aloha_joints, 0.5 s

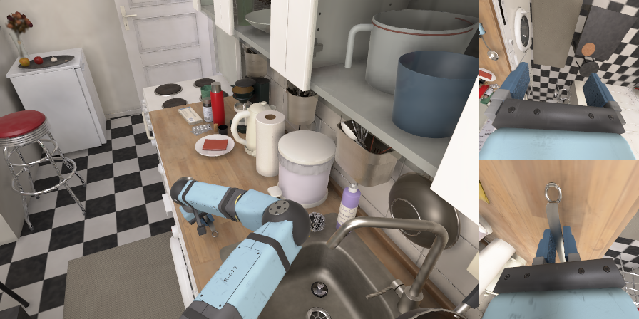R joints 105 59 -123 92 75 -76 29, 636 -530 50, 12 -36 -92, -10 92 -37, 17. L joints 152 2 -122 66 -24 99 -130, 512 -15 574, 0 0 -100, 0 100 0, 94. Torso joints 291. Camera -119 -410 846, 77 -25 -59, -34 -94 -4
[2.658, 0.031, -2.128, 1.146, -0.427, 1.733, -2.262, 1.00, 1.826, 1.028, -2.138, 1.604, 1.301, -1.318, 0.506, 0.18, 0.291]

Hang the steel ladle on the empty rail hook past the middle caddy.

[2.658, 0.032, -2.128, 1.146, -0.427, 1.733, -2.262, 1.00, 1.860, 1.041, -2.115, 1.616, 1.314, -1.365, 0.486, 0.00, 0.291]
